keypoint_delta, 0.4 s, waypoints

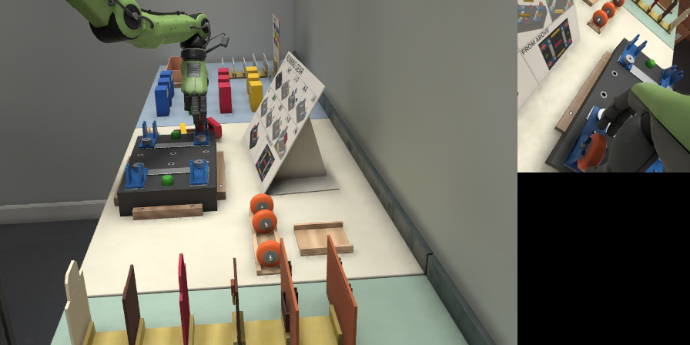R -167 444 1436, -6 97 24, 4 25 -97, 49, tips 15 15 124, 24 79 125, 7 78 125, -10 41 65. Base. Camera 566, -1 39 92, 100 3 0

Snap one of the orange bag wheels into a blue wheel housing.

R501483497501501496502498505t500500500i500500500m500500500r500499501 B500500500
